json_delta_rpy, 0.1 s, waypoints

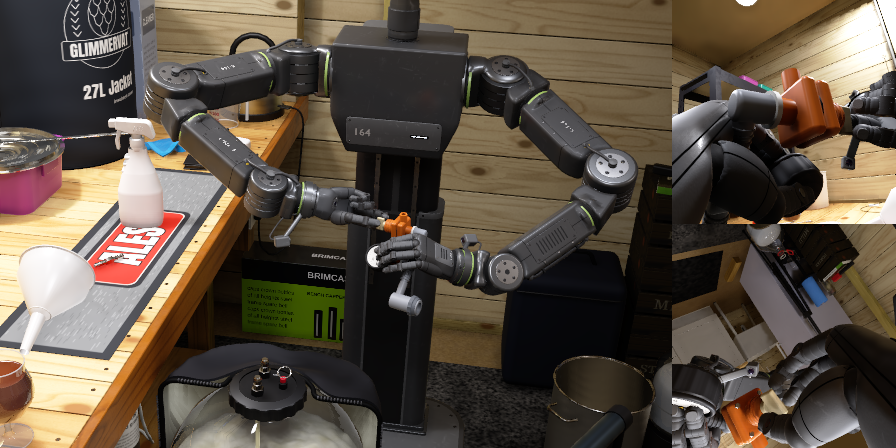R 459 11 1089, 36 93 2, -86 34 -37, 17, tips 13 24 104, 20 56 105, 2 52 105, -8 34 49, -19 34 45. L 508 28 1051, -5 -94 -32, -50 31 -81, 13, tips 17 -24 104, 16 -51 106, 3 -49 104, -10 -46 101, -23 -47 92. Camera 1878 141 1762, -89 -13 -43, -16 99 3

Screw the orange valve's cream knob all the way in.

{"right": {"position": {"x": -0.2, "y": 0.1, "z": 0.0}, "grip": 0.24, "thumb": {"thumb_x": 0.0, "thumb_y": -1.8, "thumb_z": 0.0}, "index": {"index_x": 0.0, "index_y": -0.1, "index_z": 0.1}, "middle": {"middle_x": 1.4, "middle_y": 2.5, "middle_z": 0.0}, "ring": {"ring_x": -0.1, "ring_y": -0.4, "ring_z": 4.1}, "little": {"little_x": 1.1, "little_y": -1.0, "little_z": 3.1}}, "left": {"position": {"x": 0.1, "y": 0.0, "z": 0.4}, "rotation": {"roll": 0.2, "pitch": -0.8, "yaw": 0.5}, "grip": 0.01, "thumb": {"thumb_x": -0.9, "thumb_y": -34.1, "thumb_z": -17.0}, "index": {"index_x": 1.0, "index_y": 22.3, "index_z": -10.4}, "middle": {"middle_x": 0.0, "middle_y": -1.1, "middle_z": 1.6}, "ring": {"ring_x": 0.4, "ring_y": 5.2, "ring_z": -2.4}, "little": {"little_x": 0.0, "little_y": -0.7, "little_z": 0.0}}}
